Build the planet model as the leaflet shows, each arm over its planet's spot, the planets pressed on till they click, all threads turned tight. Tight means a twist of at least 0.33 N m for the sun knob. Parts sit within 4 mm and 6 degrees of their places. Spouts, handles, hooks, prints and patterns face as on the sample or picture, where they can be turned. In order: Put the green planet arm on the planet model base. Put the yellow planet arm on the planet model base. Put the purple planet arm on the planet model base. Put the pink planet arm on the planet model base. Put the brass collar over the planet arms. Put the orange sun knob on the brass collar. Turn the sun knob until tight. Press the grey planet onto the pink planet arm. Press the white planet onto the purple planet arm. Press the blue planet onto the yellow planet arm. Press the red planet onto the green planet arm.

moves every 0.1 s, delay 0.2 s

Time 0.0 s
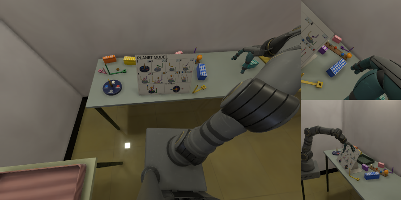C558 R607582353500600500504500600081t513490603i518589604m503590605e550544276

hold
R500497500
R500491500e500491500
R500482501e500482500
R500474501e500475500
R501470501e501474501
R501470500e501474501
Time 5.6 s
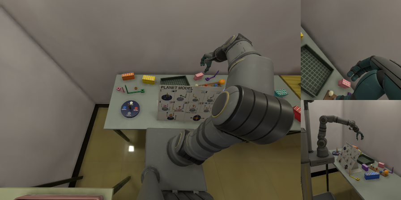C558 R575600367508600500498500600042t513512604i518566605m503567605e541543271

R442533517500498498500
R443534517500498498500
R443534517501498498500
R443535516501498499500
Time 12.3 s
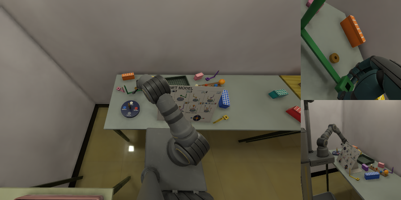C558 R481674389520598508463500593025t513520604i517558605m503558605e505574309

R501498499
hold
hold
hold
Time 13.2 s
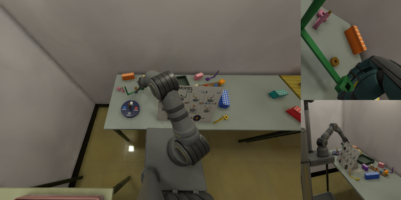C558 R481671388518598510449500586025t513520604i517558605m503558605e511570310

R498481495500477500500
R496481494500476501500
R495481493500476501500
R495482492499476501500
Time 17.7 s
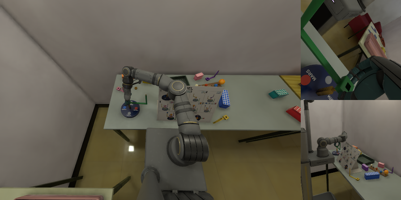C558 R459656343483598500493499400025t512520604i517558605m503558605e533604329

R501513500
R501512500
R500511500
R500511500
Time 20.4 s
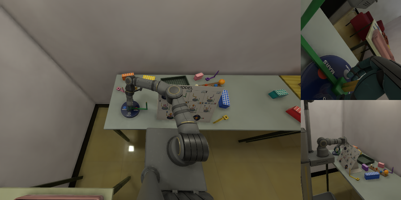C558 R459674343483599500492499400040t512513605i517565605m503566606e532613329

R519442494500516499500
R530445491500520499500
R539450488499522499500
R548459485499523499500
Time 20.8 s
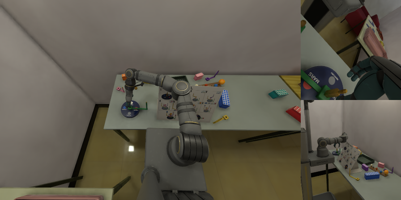C558 R462656342484599503481500402042t513512604i517566605m504567606e540604329

R555467483498524498500
R560474483498524498500e570484464
R562479483498524499500
R564484484498523499500
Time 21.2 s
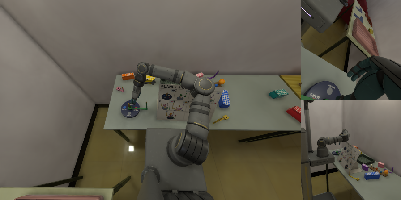C558 R478640338487599507454500411042t513512604i517566605m504567606e563593323

R565488484498523499500
R565491485498523499500
R565493485498524499500e544501430
R566495487498524499500e536506427
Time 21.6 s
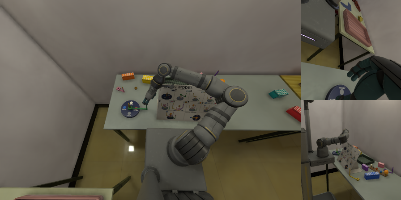C558 R500634331490599509430500428042t513512604i517566605m504567606e586589305

R567497488498523499500e528508425
R567499489498523499500e519509425
R567500489498523499500e511510426
R567502490498524499500e503510431
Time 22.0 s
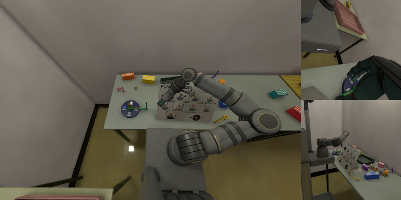C558 R523632326494599509412499452042t513512604i517566605m504567606e600591279

R568503491498524499500e497511438
R568504493498524499500e493509444
R568505494499523499500
R568506495499523499500
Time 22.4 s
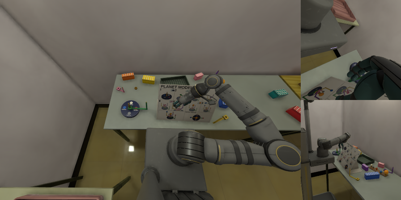C558 R547633322497600509402499480042t513512604i517566605m504567606e602594254

R568508495498523499500
R568509497498524500500
R568511498498524500500
R568512499498524499500e496504490
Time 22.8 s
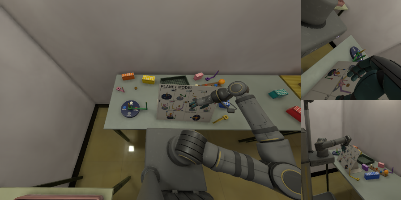C558 R571635319500600507400499508042t513512604i517566605m504567606e598597239

R567513500498524499500e499506496
R566515502498524500500
R566517503499523500500
R565520505499523500500
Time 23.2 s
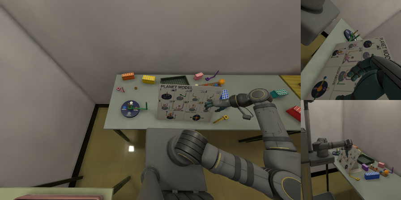C558 R595638318501600505407499537042t513512604i517566605m504567606e596598235

R564523506499524500500
R561528509498524500500e508512517
R558532510498524500500e509516520
R553539511499524500500
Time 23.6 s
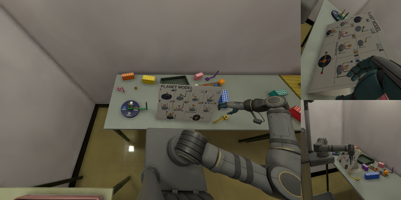C558 R618645318501600503422499562042t513512604i517566605m504567606e598600238

R547544510499524500500
R537548509499522500500
R526547508499519500500
R515539506499515500500
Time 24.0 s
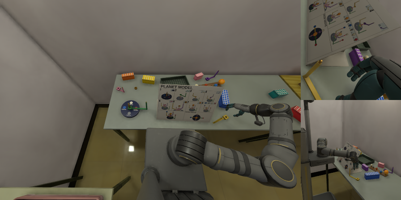C558 R637658321500600501443499582042t513512604i517566605m504567606e601606245

R508528504500511500500
R503515503
R501507502
hold
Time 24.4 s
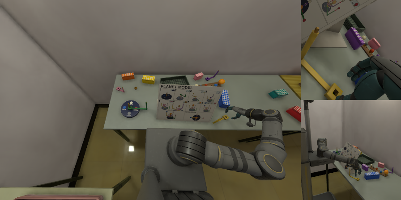C558 R645672323499600500461500592042t513512604i517566605m504567606e601612248

hold
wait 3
R499500501
R498500501
hold
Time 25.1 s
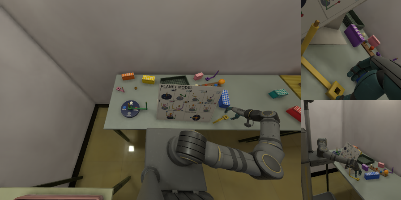C558 R645674323499600500463500593042t513512604i517566605m504567606e601613248

hold
hold
R501505501
R502512501
R502518501e499512504
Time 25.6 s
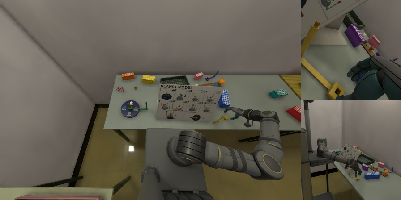C558 R645674323499600500463500593042t513512604i517566605m504567606e601613247

R501519500499500499500e500512504
R500517500
R499512500
R499507501
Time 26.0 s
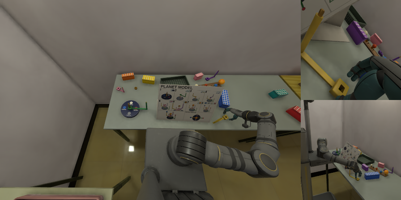C558 R645679323499600500463500593042t513512604i517566605m504567606e601616249

hold
hold
hold
R500500500t500503500i500497500m500497500
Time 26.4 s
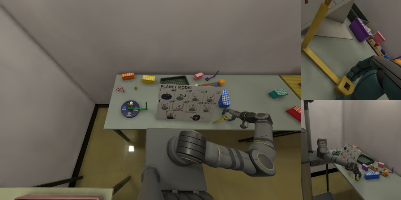C558 R645683323500600500463501593042t513512604i517566605m504567606e601618249

R500501499t500505500i500495500m500494500
Rt500505500
Rt500505500i501495500m500494500
R500500501t500504500i501495500m500494500
Rt500504500i500495500m500494500
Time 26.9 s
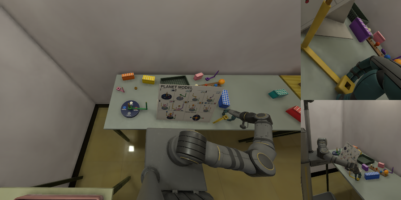C558 R645683323500600500463501593034t513516605i517562605m504562606e601618249

Rt500499500i500495500m500499500
Rt500505499i500498499m500498499
Rt501514497i500494498m500496498
Rt501522494i499490497m500494497
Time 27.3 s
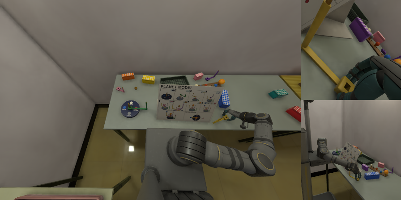C558 R645683323500600500463500593028t513517605i518558606m504558606e601618249

R500497501i499488497m500493497
R499492501500501500500t501521494i499487496m500492497
R499482501
R498470501
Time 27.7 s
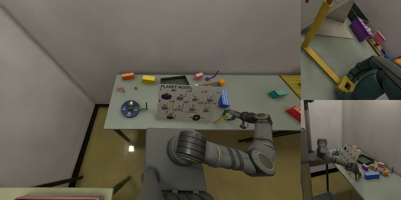C558 R645683323500600499463501593026t513520604i518558605m504558605e601618249

R496456502500502500500
R494446503500503501500e498474488
R492444504500503501500e496474488
R491448504500502501500e497476492
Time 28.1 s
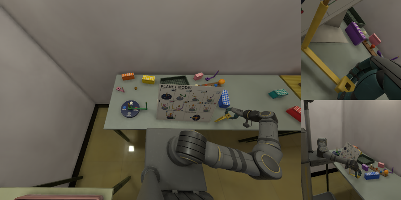C558 R645674323500600500464501593026t513519604i517557605m503557605e601612247

R492460504500502500500e498481495
R493472504
R496486503
hold
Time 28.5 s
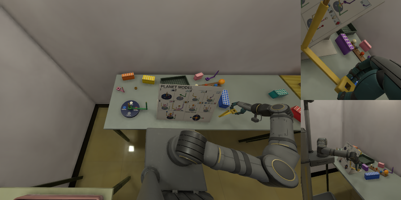C558 R642655324500600500467500595026t513519604i517557605m503557605e600603244

hold
hold
R497493502
R493484503500501500500
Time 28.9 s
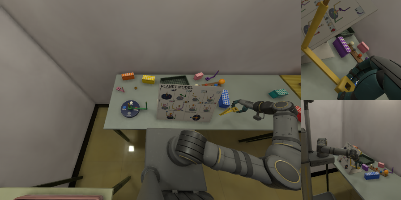C558 R641651325500600500468500595026t513519604i517557605m503557605e600601243

R486470506500502500500
R479459510500503500500
R472450514500503500500
R466447516500503500500e492472496
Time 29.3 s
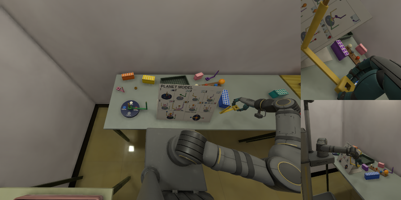C558 R638644326500600500470500595026t513519604i517557605m503557605e599598242

R460448518500503501500
R456452520500503501500
R452457522500503501500
R449461523500503500500
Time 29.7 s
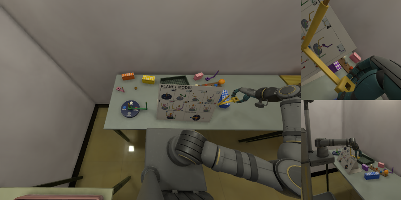C558 R626626332500600500473500596026t513519604i517557605m503557605e596589241

R447465524500504500500e488473505
R445469525500504500500
R442474526500503501500
R440478527500503501500
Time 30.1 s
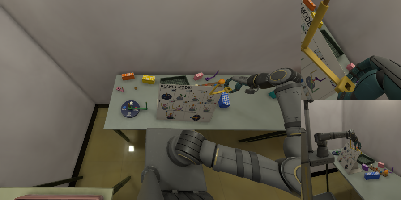C558 R608613340500600500478500598026t513519604i517557605m503557605e592578242

R439483526500503500500
R438486526500503500500
R438490526500503500500
R437493526501503501500
